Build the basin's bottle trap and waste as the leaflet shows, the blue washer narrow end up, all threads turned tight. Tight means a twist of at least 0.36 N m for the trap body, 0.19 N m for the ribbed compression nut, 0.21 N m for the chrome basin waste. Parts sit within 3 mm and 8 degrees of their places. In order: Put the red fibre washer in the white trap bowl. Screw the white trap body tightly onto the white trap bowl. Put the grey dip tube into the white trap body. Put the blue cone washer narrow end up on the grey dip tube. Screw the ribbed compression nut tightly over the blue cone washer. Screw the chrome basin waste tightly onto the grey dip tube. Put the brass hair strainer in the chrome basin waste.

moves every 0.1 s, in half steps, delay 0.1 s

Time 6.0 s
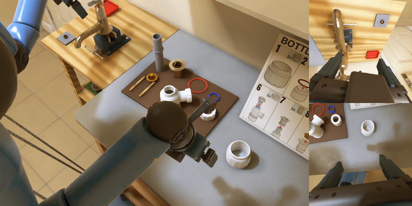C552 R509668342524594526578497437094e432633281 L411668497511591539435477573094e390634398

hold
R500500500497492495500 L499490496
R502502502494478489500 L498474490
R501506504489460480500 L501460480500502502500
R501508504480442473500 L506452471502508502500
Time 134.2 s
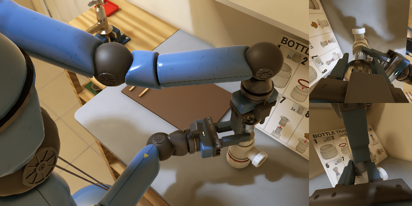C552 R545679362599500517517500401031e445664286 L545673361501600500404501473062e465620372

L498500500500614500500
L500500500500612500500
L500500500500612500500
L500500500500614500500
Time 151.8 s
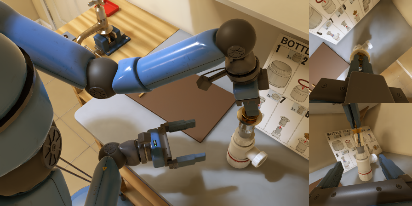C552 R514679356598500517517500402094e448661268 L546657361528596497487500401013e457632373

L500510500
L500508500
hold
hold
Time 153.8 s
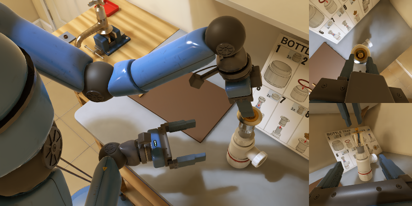C552 R514679356598500517517500402094e448661268 L542654362532595496486501401037e453637373

L422476510497500469540
L426478509496500471528
L445484506497500477500
L465490505498500486500
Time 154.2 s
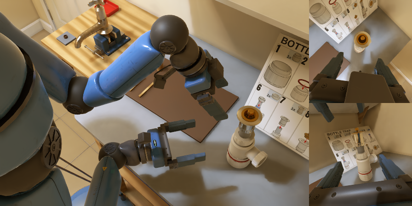C552 R514679356598500517517500402094e448661268 L525649364552585494486501401094e436651376

L484496502499500494500
L496500501498500498500
L500500500
hold
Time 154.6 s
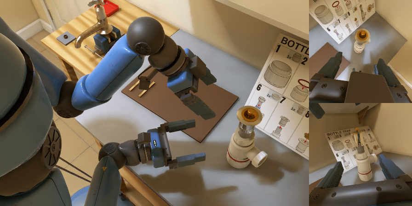C552 R514679356598500517517500402094e448661268 L521647364558581493487501401094e429655377

hold
hold
hold
hold
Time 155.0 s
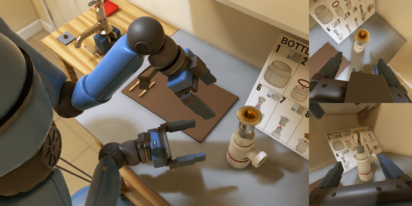C552 R514679356598500517517500402094e448661268 L521647364558581492487500401094e429655377

hold
hold
hold
hold
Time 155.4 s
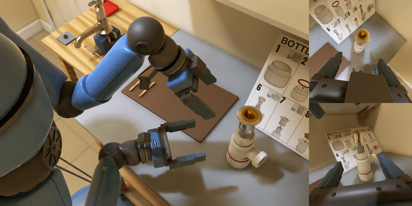C552 R514679356598500517517500402094e448661268 L521647364558581492487500401094e429655377

done
